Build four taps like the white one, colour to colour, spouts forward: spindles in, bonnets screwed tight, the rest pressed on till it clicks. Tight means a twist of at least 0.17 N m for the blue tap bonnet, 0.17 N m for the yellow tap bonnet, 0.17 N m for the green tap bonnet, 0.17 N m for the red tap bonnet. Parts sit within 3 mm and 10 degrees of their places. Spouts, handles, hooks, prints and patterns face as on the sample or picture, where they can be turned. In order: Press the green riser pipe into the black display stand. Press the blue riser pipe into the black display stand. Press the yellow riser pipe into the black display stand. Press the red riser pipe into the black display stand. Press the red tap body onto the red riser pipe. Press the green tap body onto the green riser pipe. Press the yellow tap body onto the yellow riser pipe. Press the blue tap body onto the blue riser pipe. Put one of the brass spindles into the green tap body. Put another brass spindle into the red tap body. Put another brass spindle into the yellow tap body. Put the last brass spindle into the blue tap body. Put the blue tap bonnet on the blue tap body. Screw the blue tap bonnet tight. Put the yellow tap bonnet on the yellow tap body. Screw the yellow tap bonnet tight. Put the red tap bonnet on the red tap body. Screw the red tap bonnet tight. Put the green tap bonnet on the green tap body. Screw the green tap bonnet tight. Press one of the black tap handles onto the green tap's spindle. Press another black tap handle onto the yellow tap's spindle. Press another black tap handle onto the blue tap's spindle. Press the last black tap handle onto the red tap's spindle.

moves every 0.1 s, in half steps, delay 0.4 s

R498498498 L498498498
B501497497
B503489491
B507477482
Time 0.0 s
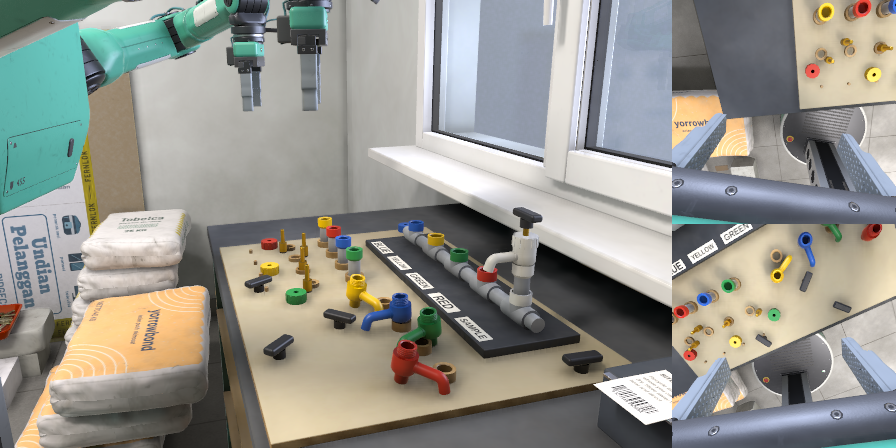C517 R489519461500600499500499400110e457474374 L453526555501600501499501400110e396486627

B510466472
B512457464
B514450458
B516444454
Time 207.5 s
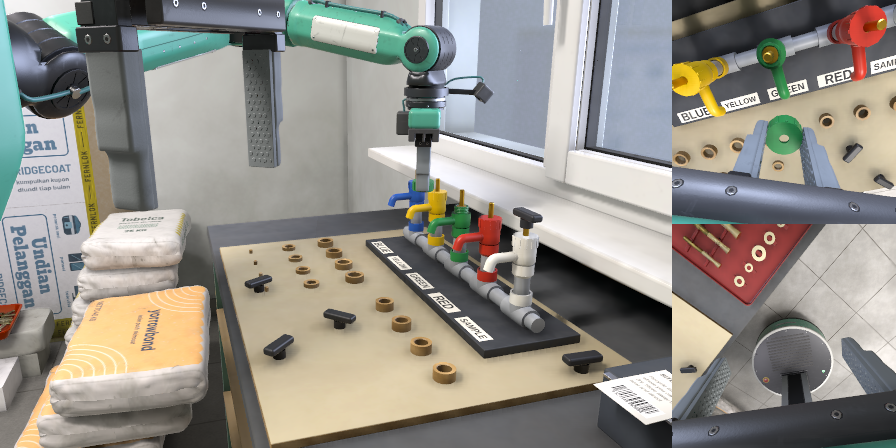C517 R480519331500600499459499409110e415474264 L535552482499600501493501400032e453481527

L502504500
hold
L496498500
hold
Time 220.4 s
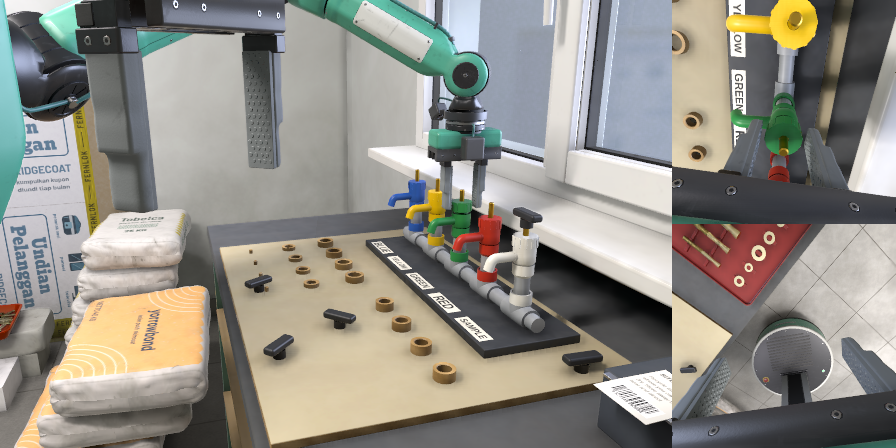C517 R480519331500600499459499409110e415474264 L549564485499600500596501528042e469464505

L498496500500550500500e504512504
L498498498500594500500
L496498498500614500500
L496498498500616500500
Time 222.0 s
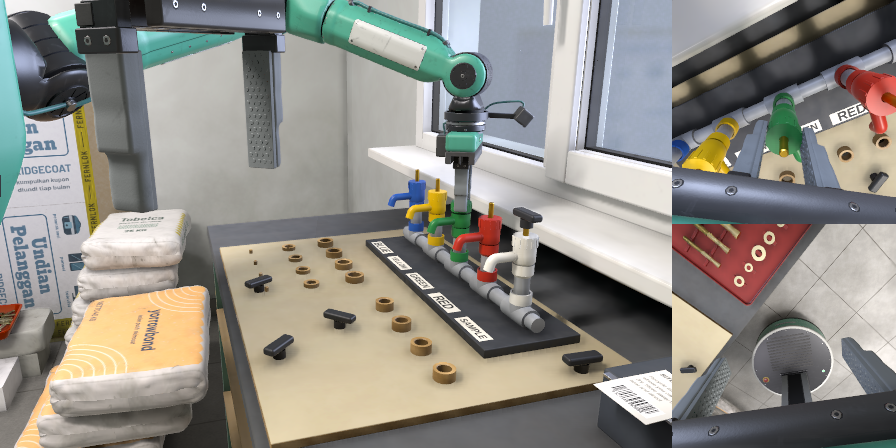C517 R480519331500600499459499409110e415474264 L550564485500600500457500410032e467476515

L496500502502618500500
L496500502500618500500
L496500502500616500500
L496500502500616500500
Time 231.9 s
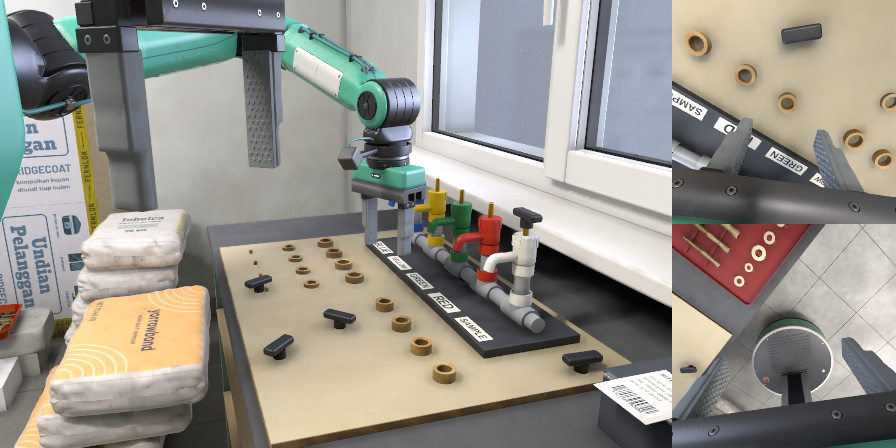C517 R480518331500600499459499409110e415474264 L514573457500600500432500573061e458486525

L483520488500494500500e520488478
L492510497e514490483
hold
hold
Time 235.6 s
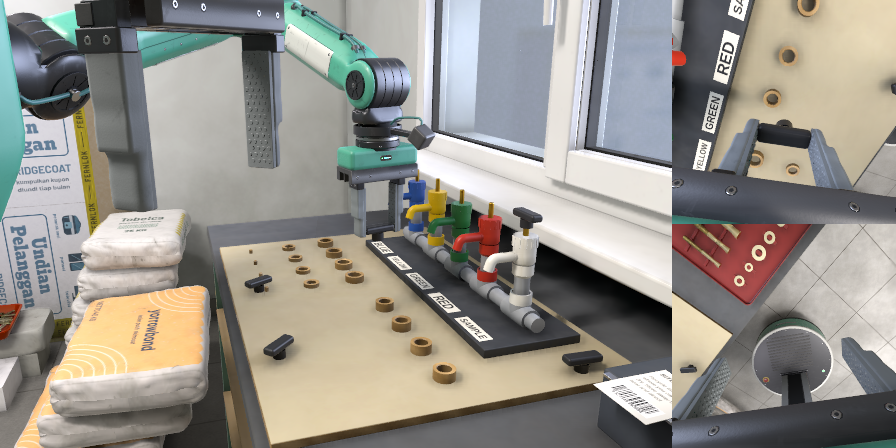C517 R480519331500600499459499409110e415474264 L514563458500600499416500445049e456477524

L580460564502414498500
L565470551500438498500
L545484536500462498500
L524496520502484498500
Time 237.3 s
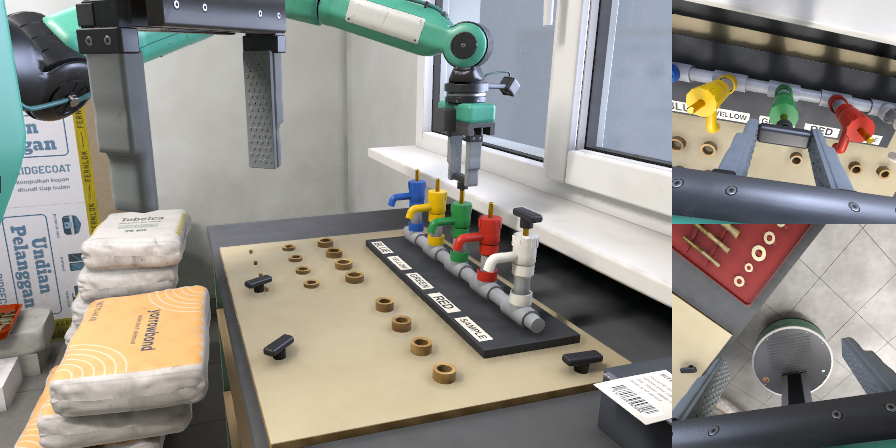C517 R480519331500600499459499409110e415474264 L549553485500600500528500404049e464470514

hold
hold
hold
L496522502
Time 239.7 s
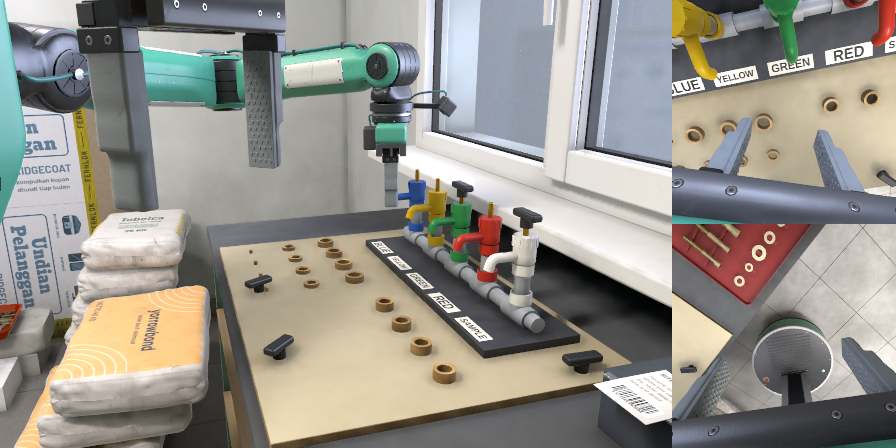C517 R480519331500600499459499409110e415474264 L519560482501600499489499401062e442515535

L410538495500536500500e431562503
L392544494500542500500
L384550493500544502500
L382554491500544502500
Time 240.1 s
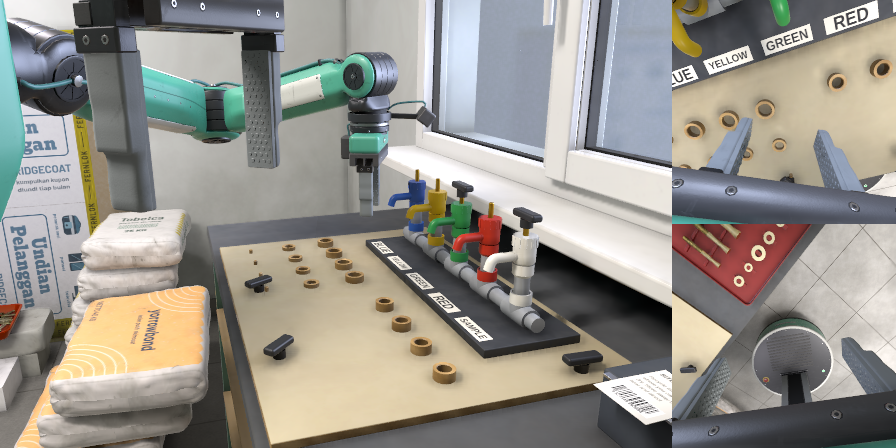C517 R480518331500600499459499409110e415474264 L509563482501600500478500402062e435528535

L384554491500542502500
L400550494500534502500e401504505
L422544495500524500500e424474513
L448534497500514500500e449478509
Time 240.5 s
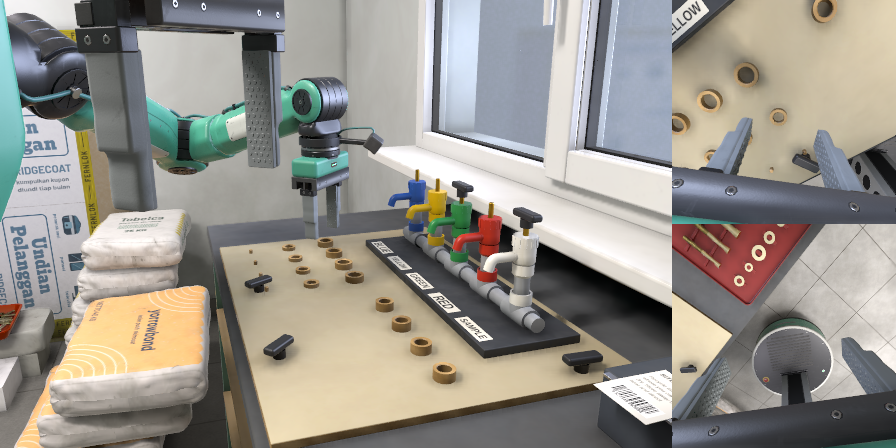C517 R480518331500600499459499409110e415474264 L487573481501600500450500414062e416544535

L474522498e476496502
L490510499
L496502500
hold
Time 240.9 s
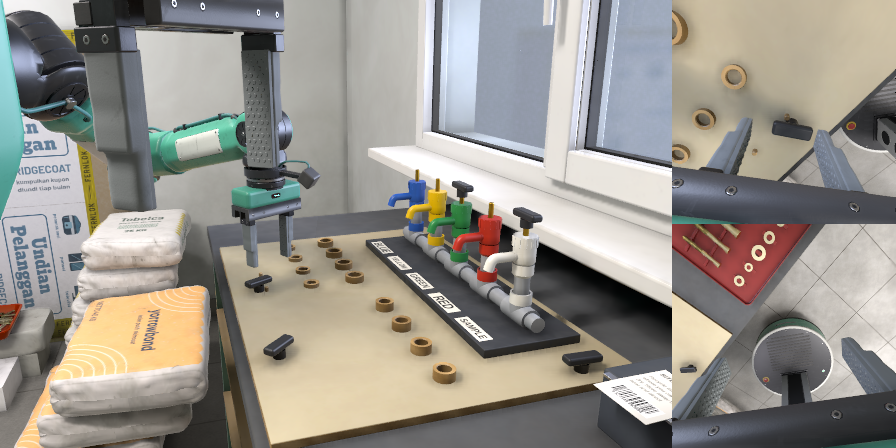C517 R480518331500600499459499409110e415474264 L466584480500600500429500430062e394546536

hold
L496516502
L496534504502500500500
L496532504
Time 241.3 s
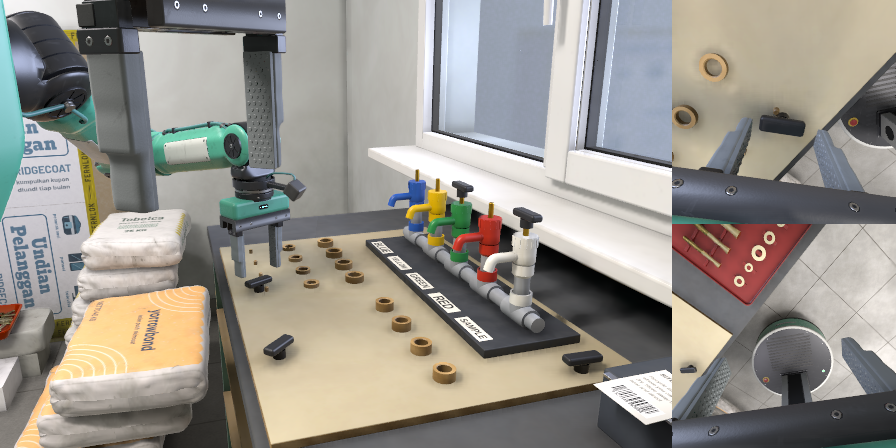C517 R480519331500600499459499409110e415474264 L463588480500600500427500431062e390546536

L498520502
L498508500
L498502500500500500460
L498498500500500500460
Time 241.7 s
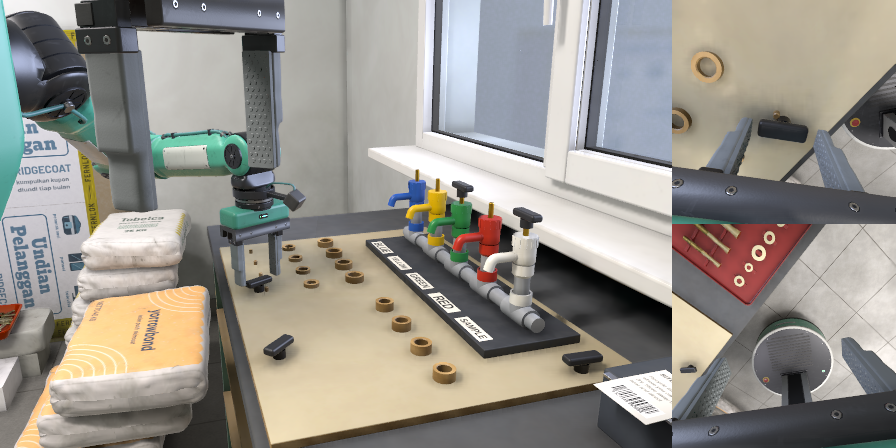C517 R480519331500600499459499409110e415474264 L462593480500600500427500431062e389546536

L498498498500500500460
L498498498500500500490
L498498500500500500490
L498496500500500500490
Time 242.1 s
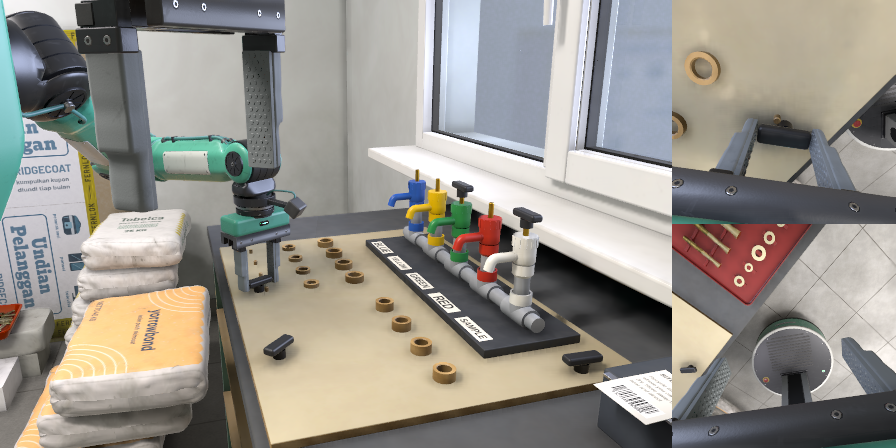C517 R480519331500600499459499409110e415474264 L462595480500600500427500431049e388546535

L496490500
L498470500500496498500
L504448500500488500500
L522420506500478500500
L539402512500470500500e563472516
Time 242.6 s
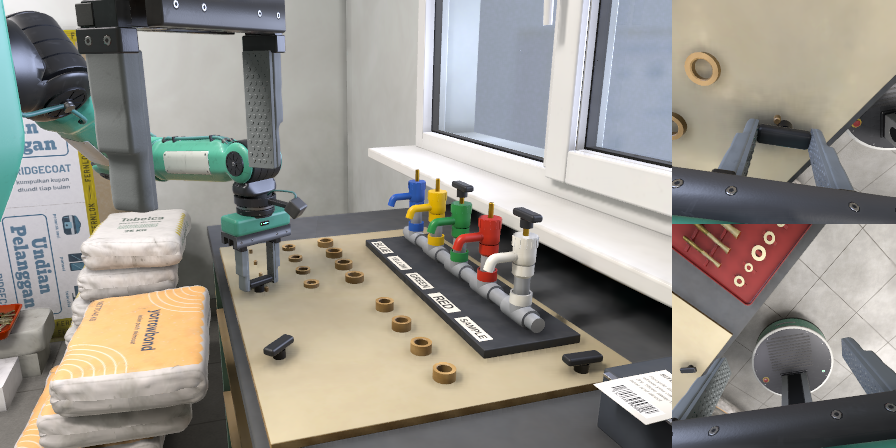C517 R480519331500600499459499409110e415474264 L463595480499600500427500431049e388546535

L560406520500466500500e580448524
L578418526500464500500e589450517
L591434531502462500500e587436518
L601448534502460498500e585426514
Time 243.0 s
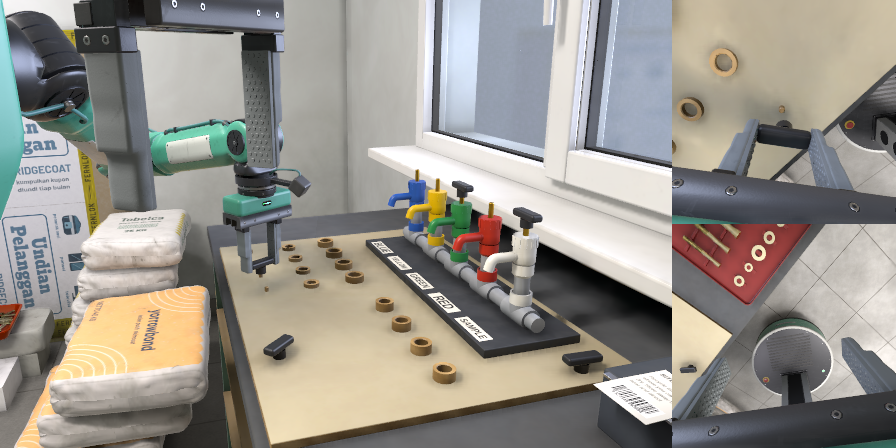C517 R480518331500600499459499409110e415474264 L465584481500600500434500425049e392546536

L603458534500458498500e578438505
L603460534500458498500e574444499
L605462536502458498500e579436494
L605462536502460498500e575426491
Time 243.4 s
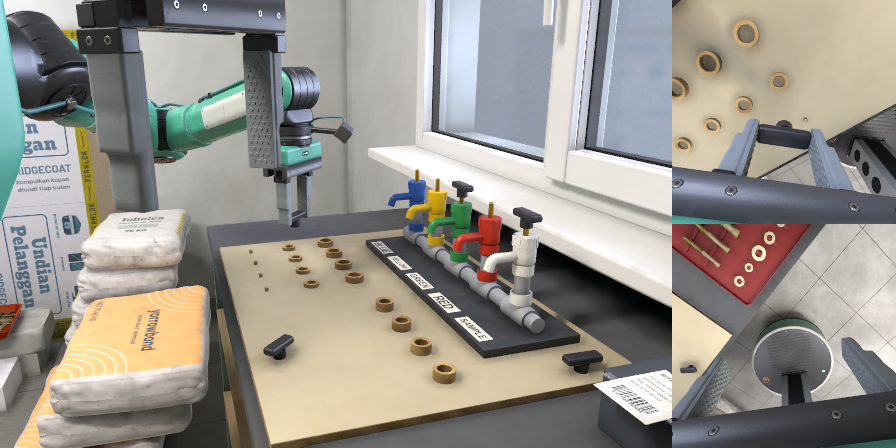C517 R480519331500600499459499409110e415474264 L481566487499600500457500410049e410535540

L605462536500462498500
L605462536500462498500
L601466536502466498500
L591472533502470498500
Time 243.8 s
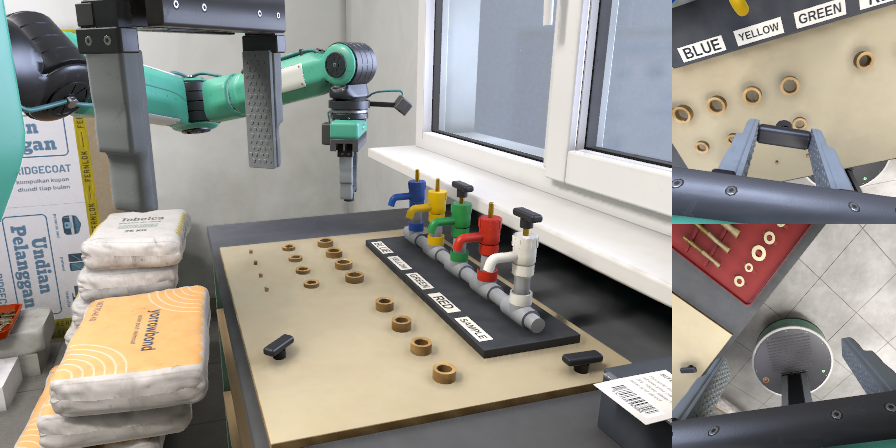C517 R480519331500600499459499409110e415474264 L505557494499600500488500401049e427521540

L576480527502478496500
L558488522502486496500
L533498515
L511506507
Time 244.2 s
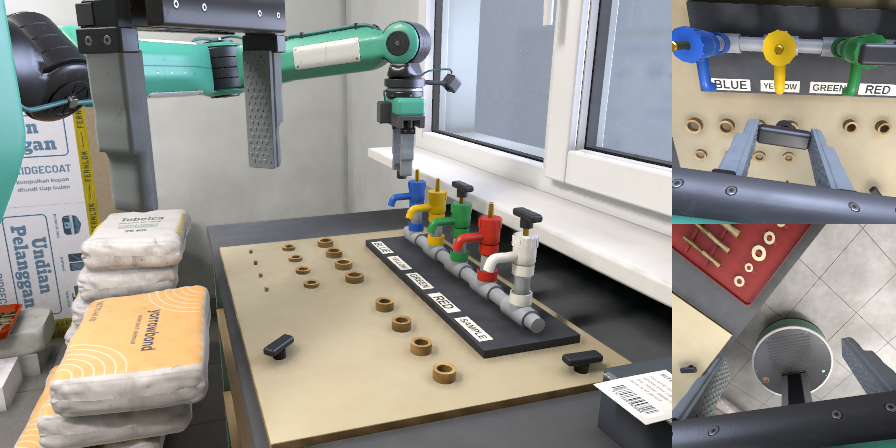C517 R480519331500600499459499409110e415474264 L529550502499600500516500401049e443503536

L502504502
L498500500500500500500
hold
hold
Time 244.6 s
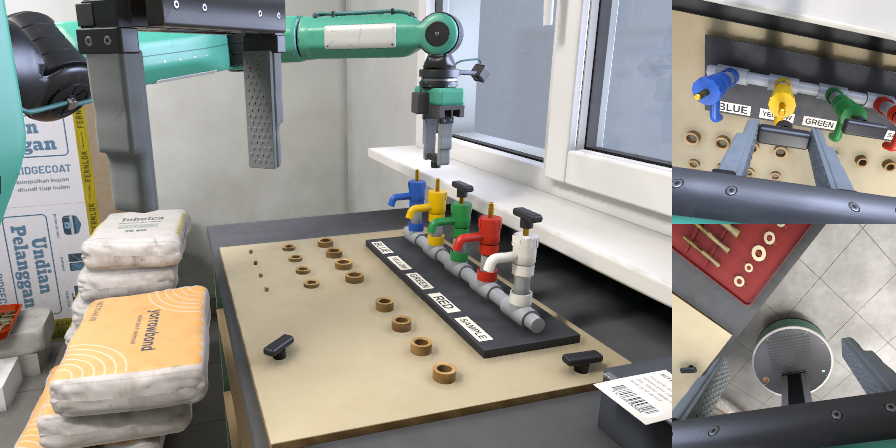C517 R480519331500600499459499409110e415474264 L542547507500600500528500404049e452492530

hold
hold
L494496499
hold
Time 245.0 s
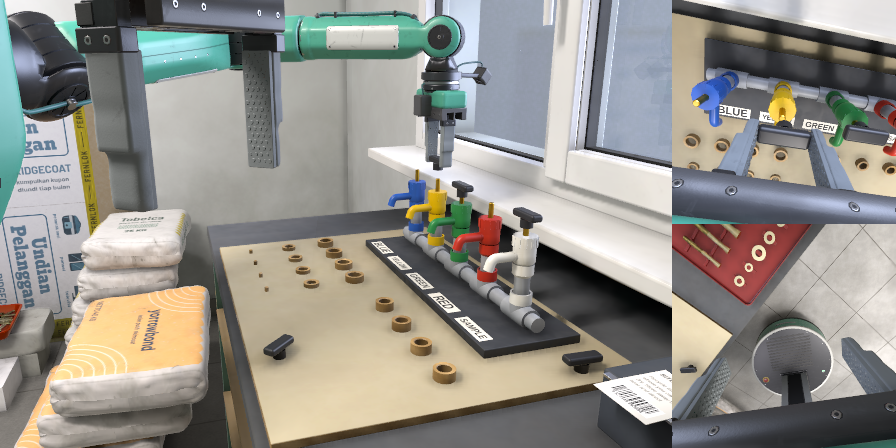C517 R480519331500600499459499409110e415474264 L543548507500600500528500404049e452492530

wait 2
L500500502
L502504504498500500500
L500506502
L498510502
L498514500
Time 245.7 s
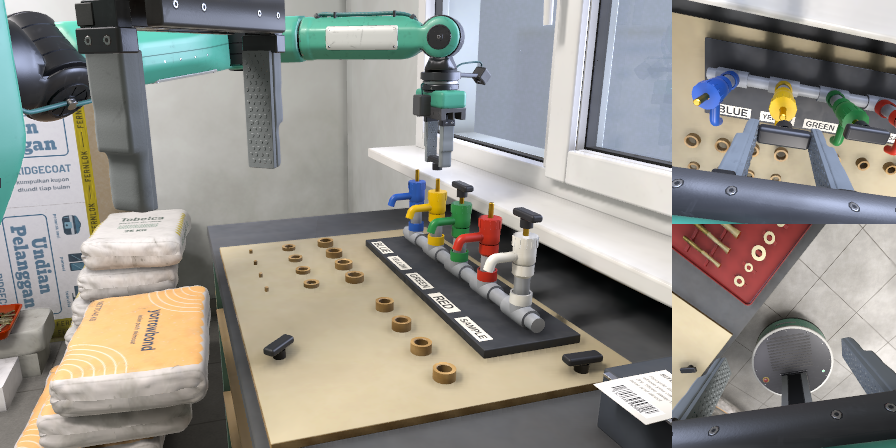C517 R480519331500600499459499409110e415474264 L543548507500600500528500404049e452492530

L496520498
L496522498
L496524500
L496534500
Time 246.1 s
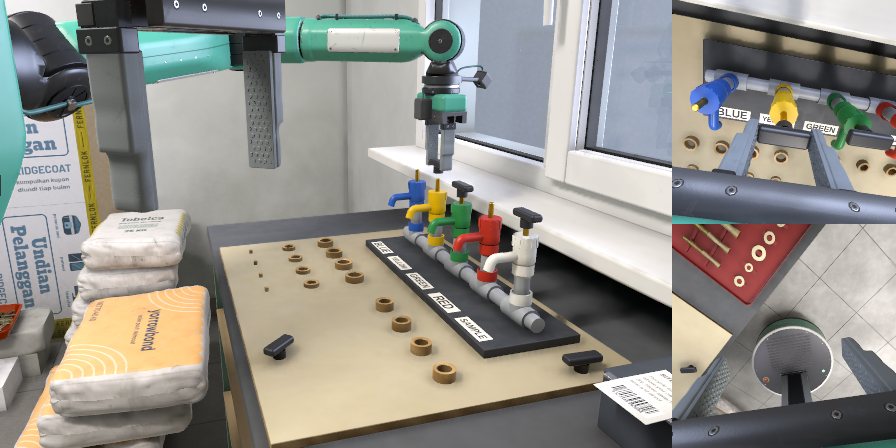C517 R480519331500600499459499409110e415474264 L543550508500600499528500404049e452492530

L496544500
L496548502500500500500
hold
hold
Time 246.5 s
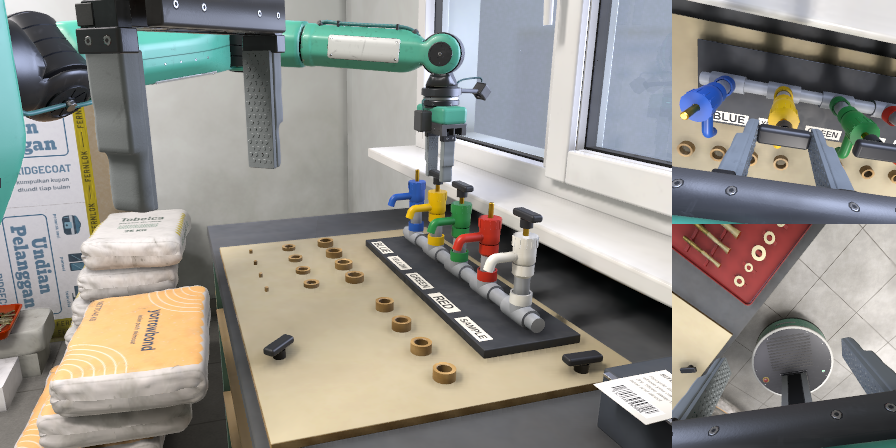C517 R480519331500600499459499409110e415474264 L543556508500600499528499404049e453493530

hold
L496522502498500500500
L496502500500500500510
L498498500
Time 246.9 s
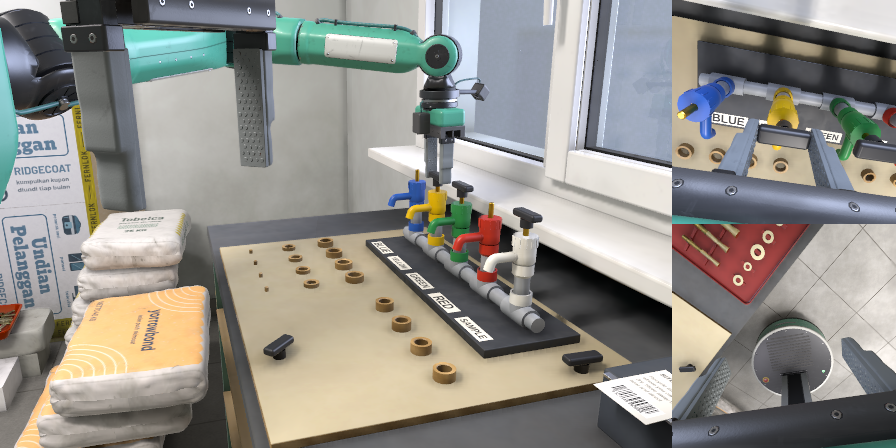C517 R479518331500600500459500409110e415474264 L543556507502600501528500404049e454492529

L496496498498500498500
hold
L492486497
L494472495500502500500
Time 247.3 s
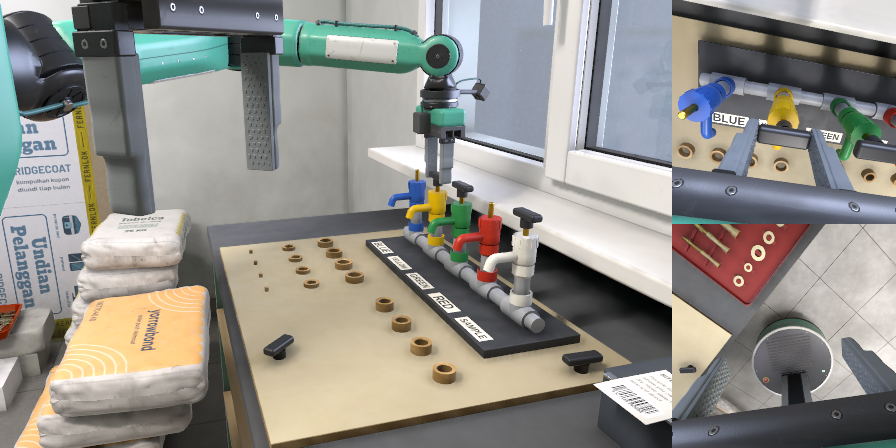C517 R480519331500600499459499409110e415474264 L543556507501600501528501404057e453492529

L489460487500504500500
L468470461500510500503
L444492434500516500500
L432512415500520500500
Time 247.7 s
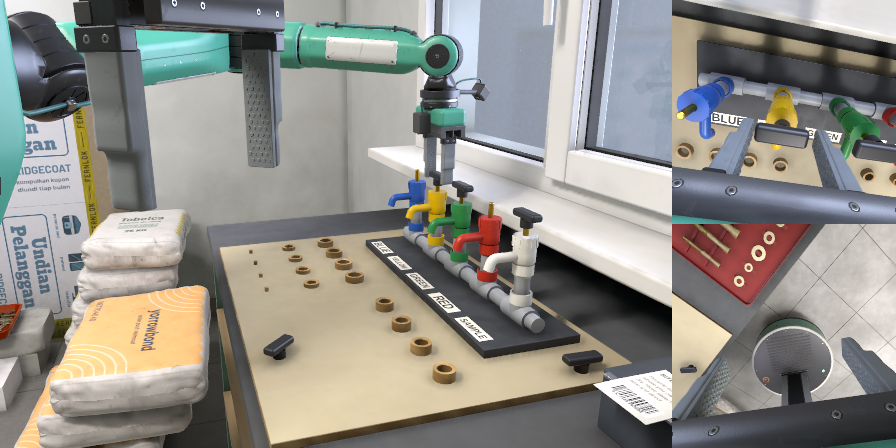C517 R480518331500600499459499409110e415474264 L543555507502600501528500404059e452493530

L426528409500522502500
L425538406500526502500
L425542406500528502500
L425542406500528502500
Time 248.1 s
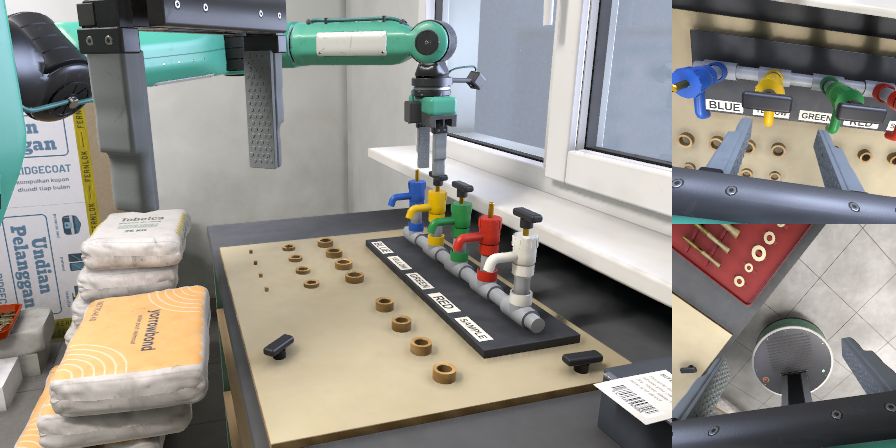C517 R480519331500600499459499409110e415474264 L537550499502600501520500402062e449495532

L425542406498528502500
L425542406498528502500
L426542409500528502500e534476481
L427542407500528502500e545464470
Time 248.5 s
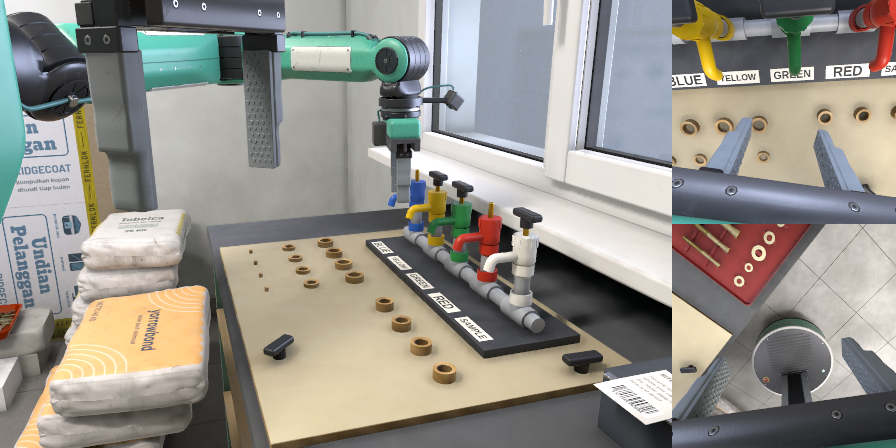C517 R480519331500600499459499409110e415474264 L521558479502600501501501400062e446499534

L425544406498528502500e559442453
L427540407498528500500e570430436
L426542409500526500500e582422416
L430544411500522500500e589422394
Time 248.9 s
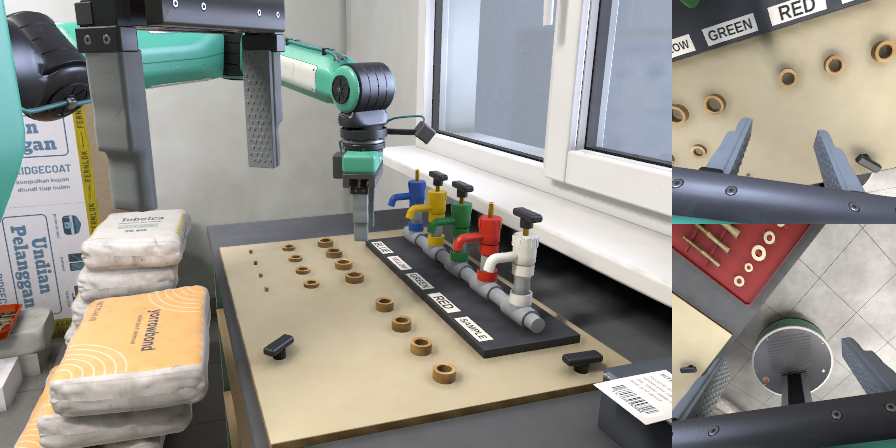C517 R480518331500600499459499409110e415474264 L505567459501600501480501402062e450496532

L436542417498520502500e584430379
L446538433498516502500e571452386
L458534452500510500500e555482413
L475526471500506500500e535502447
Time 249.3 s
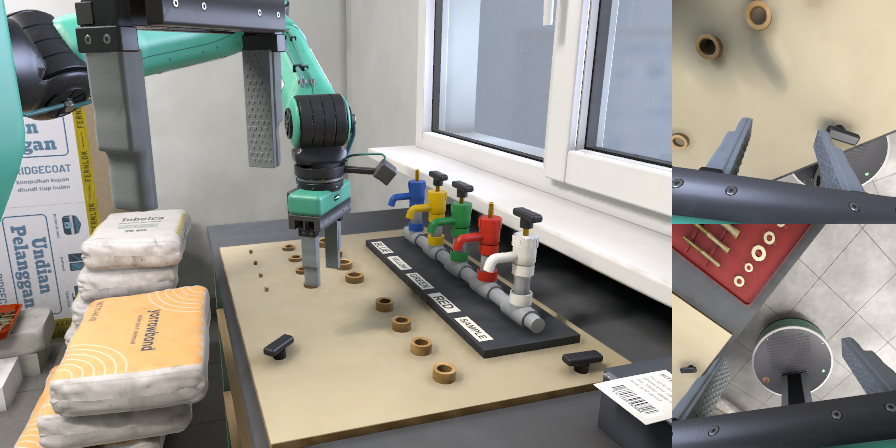C517 R480519331500600499459499409110e415474264 L489577438501600501460501408062e465482518

L487516487
hold
L498502498
hold
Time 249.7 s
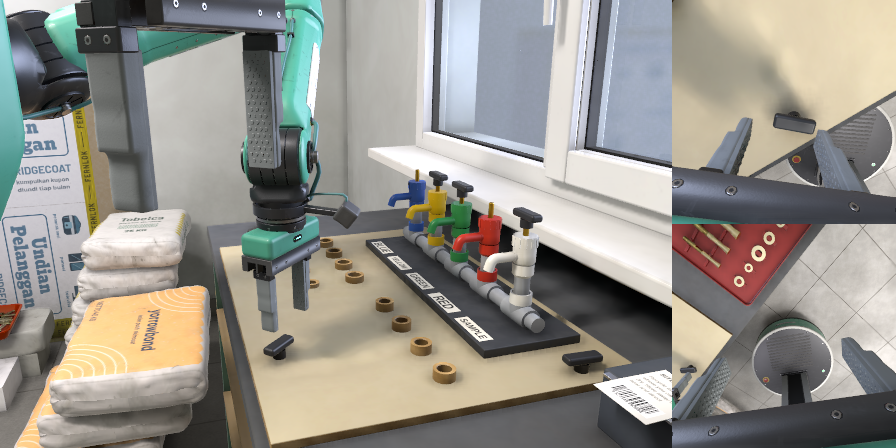C517 R480519331500600499459499409110e415474264 L478585424500600501450501414062e480471495

hold
hold
hold
hold
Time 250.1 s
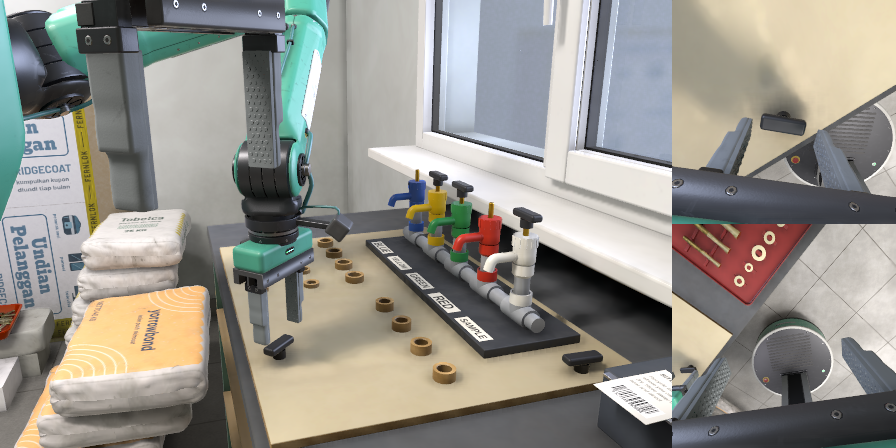C517 R480519331500600499459499409110e415474264 L477588422500600500449500414062e482472492

L500498502
hold
L498498500
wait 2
L494518499e512498479
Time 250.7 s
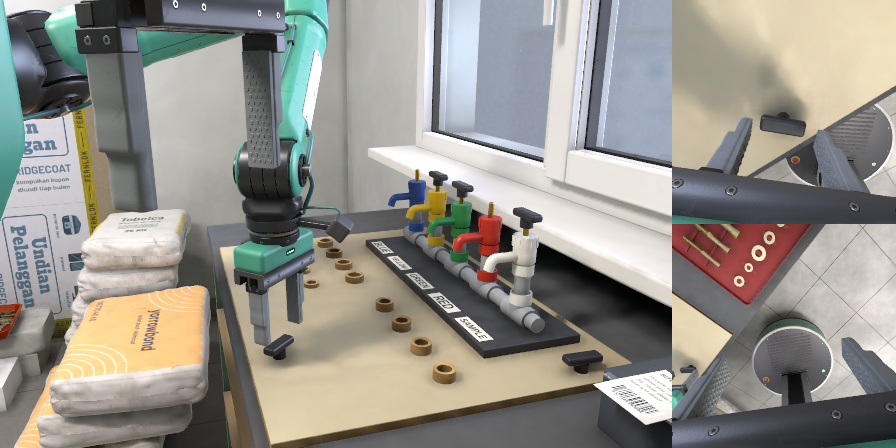C517 R480519331500600499459499409110e415474264 L477588422500600500449500414062e482472492

L492534501e520498462
L494532501e517502467
L496520500e512504483
L498508500
L498502500500500500460
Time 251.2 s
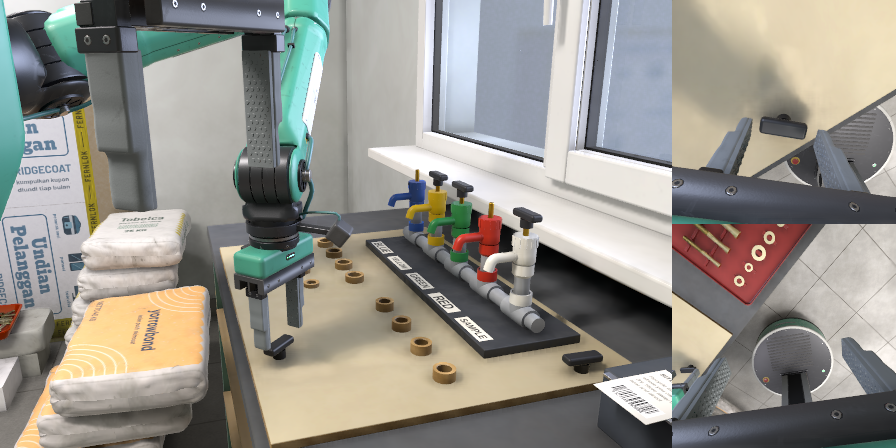C517 R480518331500600499459499409110e415474264 L476591422500600500449500414062e483472491

L498500500498500500460
L498498500500500500460
L498498500500500500490
L498498498500500500490
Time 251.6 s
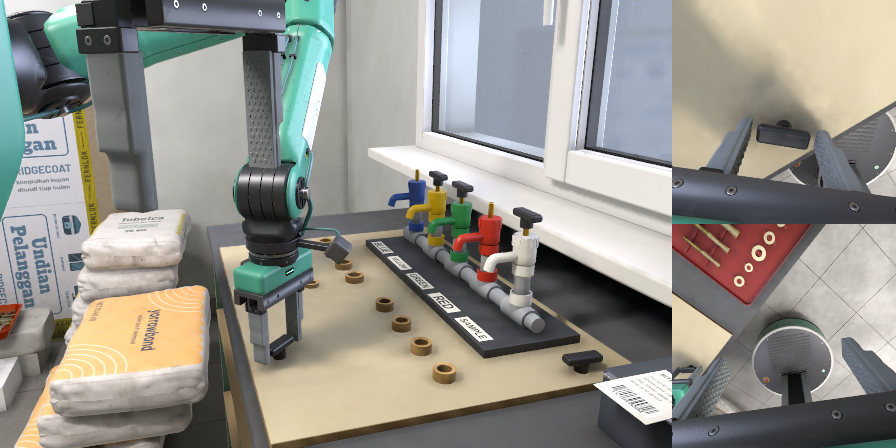C517 R480519331500600499459499409110e415474264 L476595422500600500449500414062e485473486

L496496500500500500490
L496490500
L498468502500496500500
L503442506500492500500
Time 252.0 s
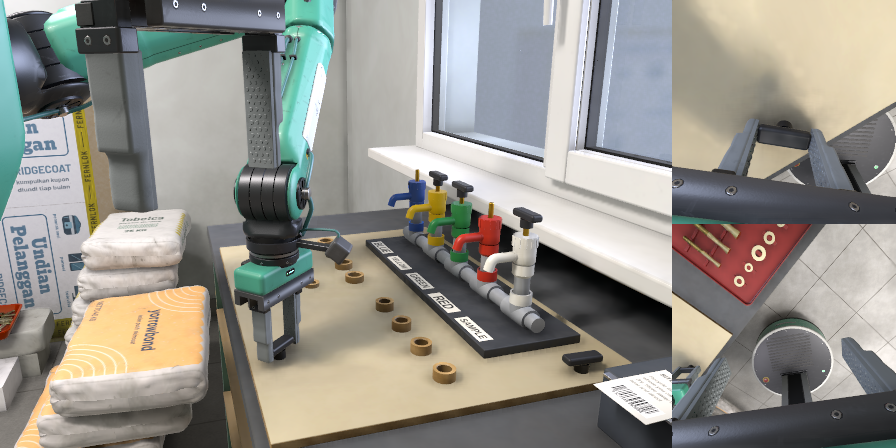C517 R480519331500600499459499409110e415474264 L476595422500600500449500414049e485473486

L512414525500488500500
L522400546500482500500
L535408572500480500500
L548426591502478500500e404518617
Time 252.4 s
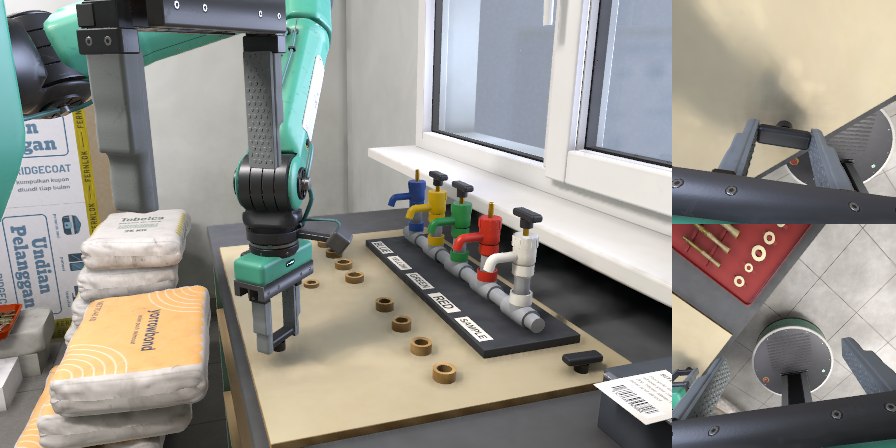C517 R480519331500600499459499409110e415474264 L476590423500600500451499413049e484471488

L553448600502478500500
L554464604502478500500
L553472600502478500500e434552564
L549476595504478500500e451502531
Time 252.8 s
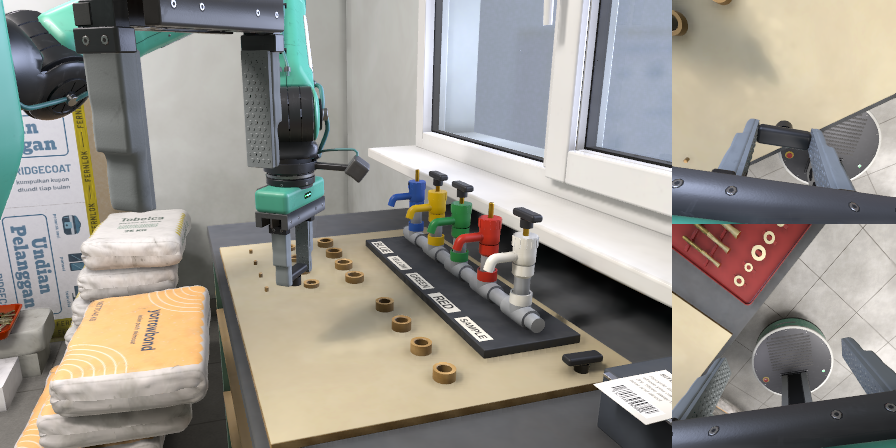C517 R480518331500600499459500409110e415474264 L483571435500600499462499407049e468464508

L549474599504478498500e457464512
L554470606502476498500e459472512
L558470612502476500500
L557472616502476500500
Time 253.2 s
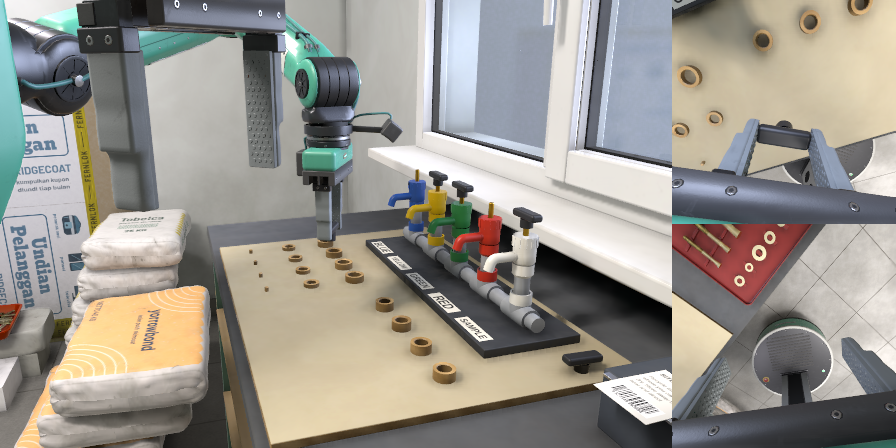C517 R480518331500600499459499409110e415474264 L495564456499600498478498403049e448476529

L557470614502474498500
L558468610502476498500
L558470610502478500500
L558470610502478500500e512518501
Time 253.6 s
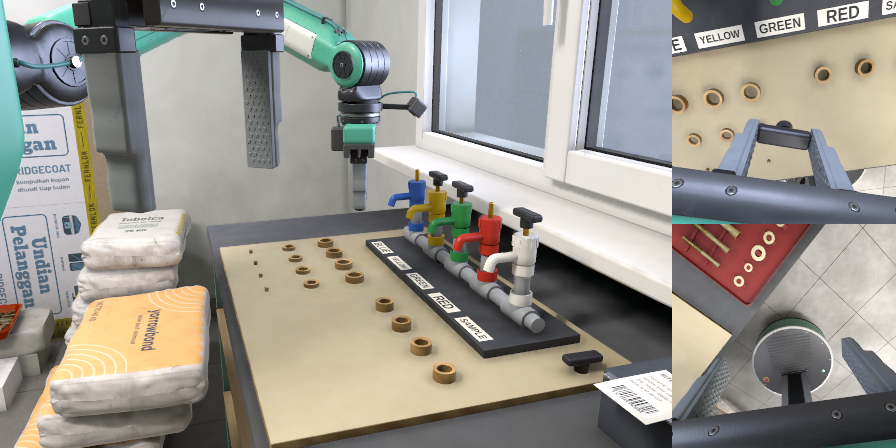C517 R480518331500600499459499409110e415474264 L508558479499600499495499400049e439470532

L556472608502478498500e520520498
L554476606502480498500e524528498
L547482593502484500500e530536497
L537490574502490500500
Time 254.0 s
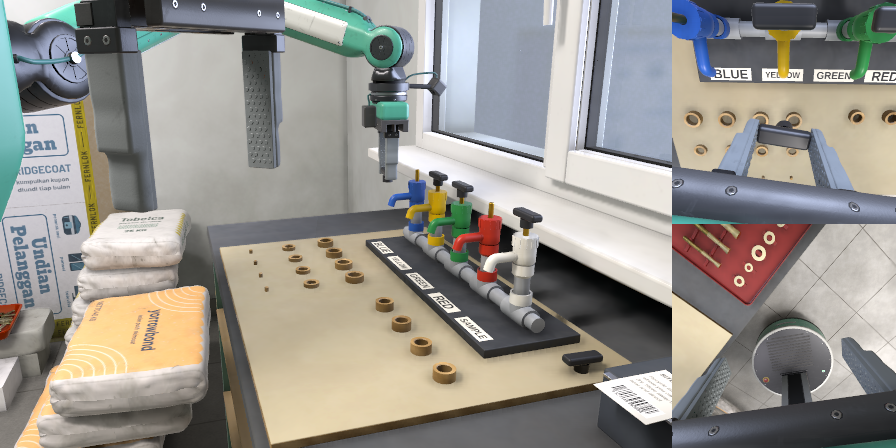C517 R480519331500600499459499409110e415474264 L521552503499600499513499401049e436469533

L525498551502494498500
L511504527
L501504512
hold
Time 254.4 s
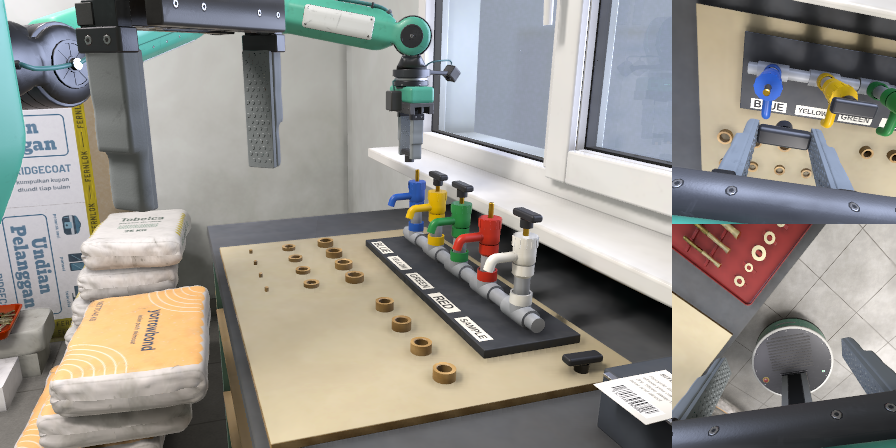C517 R480519331500600499459499409110e415474264 L533548525499600499526499404049e441475533

hold
hold
hold
hold
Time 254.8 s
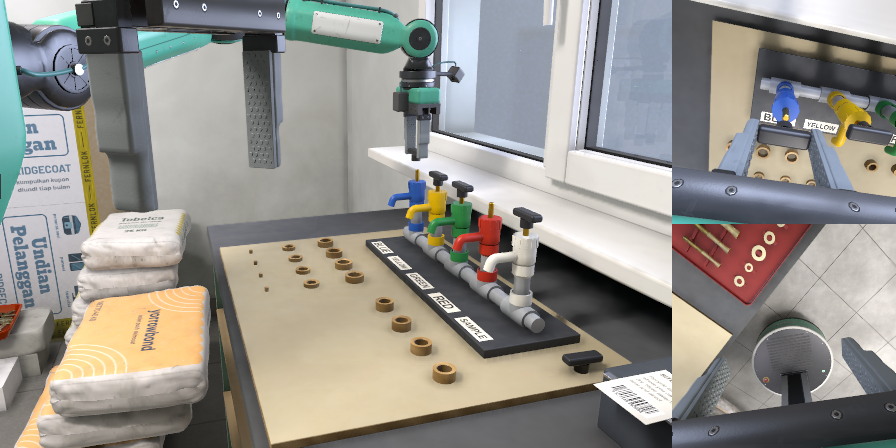C517 R480519331500600499459499409110e415474264 L536549531500600499528500404049e443479533

L494496497
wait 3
L498504498
L502514498
L500520498
L496522500502500500500
L496522500
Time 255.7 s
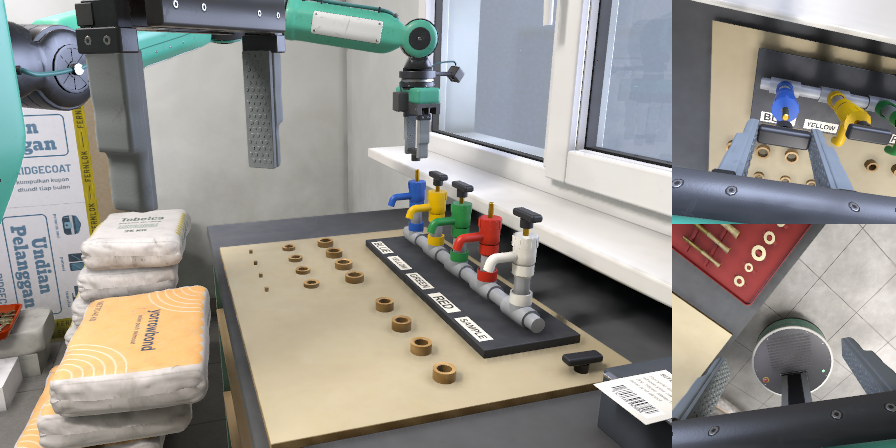C517 R480519331500600499459499409110e415474264 L536549530500600500528500404049e443479533

L496524498
L494534499
L494542499
L494546499e508518499
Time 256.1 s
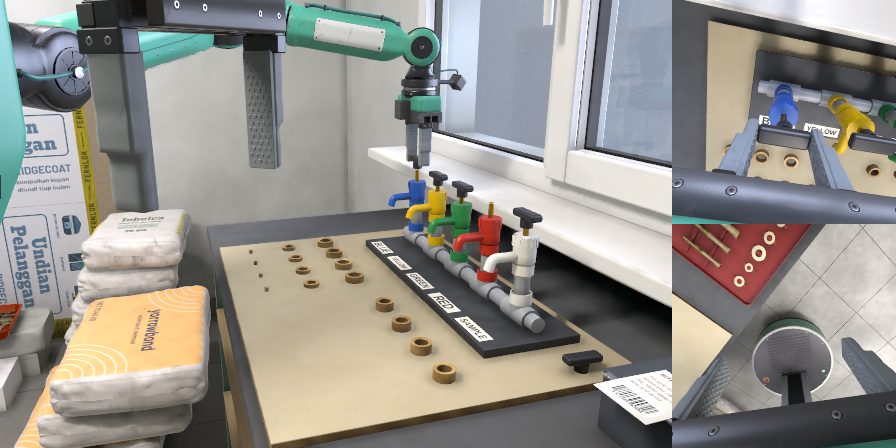C517 R480519331500600499459499409110e415474264 L537553530500600500528500404049e445481532

hold
hold
hold
L494520499498500502500
